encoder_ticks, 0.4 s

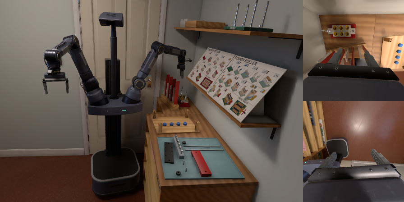R joints -11 1 -29 93 -19 80 -16, 363 -399 350, 0 0 -100, 0 -100 0, 110. L joints 86 7 -27 75 15 73 -39, -50 669 333, 2 13 -99, 96 -27 -2, 70. Torso joints 575. Base. Camera 1605 -179 772, -88 29 -37, 29 95 7
1925,2059,1721,3104,1833,2964,1870,110,3027,2126,1741,2903,2217,2884,1602,70,575,0,0,2048

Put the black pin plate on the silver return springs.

1925,2060,1721,3103,1834,2965,1870,110,2887,1963,1854,3083,2068,2863,1563,70,575,0,0,2048
